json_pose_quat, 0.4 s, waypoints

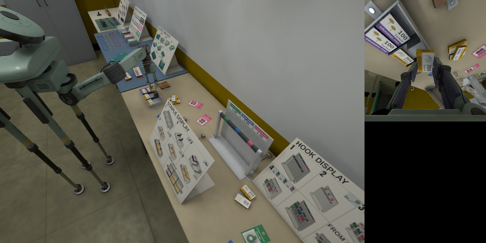R 713 137 100, 12 -48 -87, 97 -14 22, 35. Base. Camera 799 -942 847, 8 68 -73, 99 -13 -2
{"arm": {"position": [0.713, 0.137, 0.100], "rotation": [0.234, 0.747, 0.613, -0.109], "gripper": 0.035}, "base": [0.000, 0.000, 0.000]}

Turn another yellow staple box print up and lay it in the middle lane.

{"arm": {"position": [0.696, 0.129, 0.092], "rotation": [0.157, 0.580, 0.782, -0.165], "gripper": 0.000}}
